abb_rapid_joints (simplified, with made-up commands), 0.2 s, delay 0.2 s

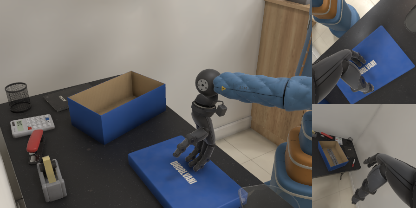R joints 120 18 -80 95 -102 97 -104, 511 -23 482, 0 0 -100, 100 0 0, 96, tips 17 -13 122, 29 106 123, 6 107 125, -18 107 121. L joints 33 68 -40 97 59 -78 -112, 470 526 87, 53 52 -67, 47 47 75, 71, tips 17 -3 124, 27 -90 125, 6 -90 124, -16 -90 121. Torso joints 353. Camera 338 1278 685, 24 -84 -49, -96 -26 -2
T_ROB_R: MoveAbsJ [119.7,17.7,-79.8,95.3,-101.6,97.2,-104.2], v10, fine, tool0;
T_ROB_R: g_MoveTo 96.0;
T_ROB_R: Set_thumb [16.8,-12.7,121.9];
T_ROB_R: Set_index [29.1,106.0,123.5];
T_ROB_R: Set_middle [5.6,107.0,124.6];
T_ROB_R: Set_ring [-18.0,106.8,121.1];
T_ROB_L: MoveAbsJ [33.2,67.7,-39.8,97.3,58.7,-78.2,-112.1], v10, fine, tool0;
T_ROB_L: g_MoveTo 70.6;
T_ROB_L: Set_thumb [16.8,-2.8,123.7];
T_ROB_L: Set_index [27.5,-89.8,124.5];
T_ROB_L: Set_middle [5.6,-90.0,124.5];
T_ROB_L: Set_ring [-16.5,-90.2,121.2];
Set_torso [352.9];

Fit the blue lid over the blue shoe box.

T_ROB_R: MoveAbsJ [119.8,17.7,-79.8,95.2,-101.6,97.2,-104.2], v10, fine, tool0;
T_ROB_L: MoveAbsJ [29.8,67.4,-38.3,99.5,57.0,-77.7,-110.1], v80, fine, tool0;
T_ROB_L: g_MoveTo 70.8;
T_ROB_L: Set_thumb [16.9,-2.6,123.6];
T_ROB_L: Set_index [27.3,-90.0,124.5];
T_ROB_L: Set_ring [-16.3,-90.4,121.2];
